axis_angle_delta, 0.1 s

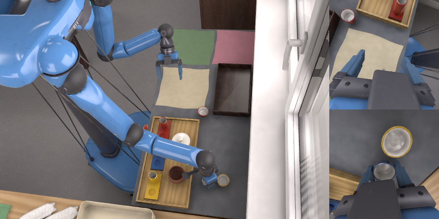R 543 -341 27, 0 0 -100, 57 -82 0, 52. L 319 131 125, 7 -57 -82, -99 -12 0, 94. Base. Camera 649 -856 1479, -20 50 -84, 98 16 -14

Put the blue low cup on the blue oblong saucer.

right position: -0.1 0.0 0.3; rotation: -0.12 -0.99 0.10 0.1; gripper: 4.9
base: 0.0 0.0 0.0
